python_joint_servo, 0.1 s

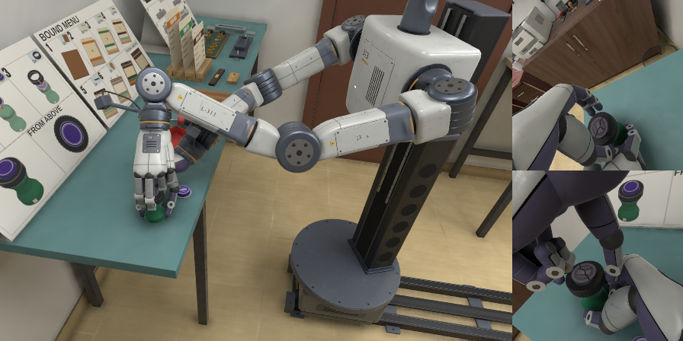R joints 64 -6 -66 55 28 -42 93, 710 206 14, 15 72 -67, 98 -19 0, 25, tips 15 20 124, 14 73 125, 6 45 63, -10 43 56, -22 41 51. L joints 70 -3 -20 45 -21 -115 84, 712 211 73, 0 0 -100, -13 -99 0, 57, tips 15 -10 125, 24 -83 126, 6 -82 125, -10 -43 57, -22 -41 51. Torso joints 607. Base. Camera 649 791 599, -21 -75 -63, -97 22 7
right.servo_j([1.120, -0.099, -1.153, 0.968, 0.481, -0.740, 1.618])
right.gripper.move(0.025)
right.move_thumb(0.015, 0.020, 0.124)
right.move_index(0.014, 0.073, 0.125)
right.move_middle(0.006, 0.045, 0.063)
right.move_ring(-0.010, 0.043, 0.056)
right.move_little(-0.022, 0.041, 0.051)
left.servo_j([1.224, -0.058, -0.354, 0.792, -0.363, -2.002, 1.464])
left.gripper.move(0.057)
left.move_thumb(0.015, -0.010, 0.125)
left.move_index(0.024, -0.083, 0.126)
left.move_middle(0.006, -0.082, 0.125)
left.move_ring(-0.010, -0.043, 0.057)
left.move_little(-0.022, -0.041, 0.051)
torso.move(0.607)
base.move(0.000, 0.000, 0.000)

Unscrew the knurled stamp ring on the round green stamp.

right.servo_j([1.119, -0.100, -1.154, 0.964, 0.481, -0.738, 1.618])
right.gripper.move(0.009)
right.move_thumb(0.017, 0.055, 0.112)
right.move_index(0.021, 0.036, 0.111)
right.move_middle(0.006, 0.044, 0.062)
right.move_little(-0.022, 0.042, 0.051)
left.servo_j([1.100, 0.050, -0.419, 1.095, -0.222, -1.919, 1.144])
left.gripper.move(0.060)
left.move_thumb(0.015, -0.009, 0.125)
left.move_index(0.024, -0.085, 0.126)
left.move_middle(0.006, -0.084, 0.125)
left.move_ring(-0.010, -0.041, 0.062)
left.move_little(-0.021, -0.039, 0.055)
